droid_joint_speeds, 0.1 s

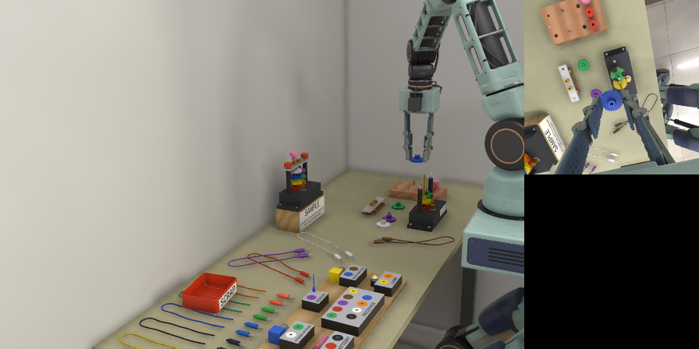R joints 19 23 -34 109 16 52 30, 336 -327 866, 1 0 -100, -100 2 -1, 35. Torso joints 236. Base. Camera -141 1310 1358, 49 -82 -31, -86 -50 -5

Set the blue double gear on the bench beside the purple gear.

[0.08, 0.47, 0.20, -0.23, 0.26, -0.20, -0.02, 0.81, 0.000, 0.000, 0.000, 0.00]
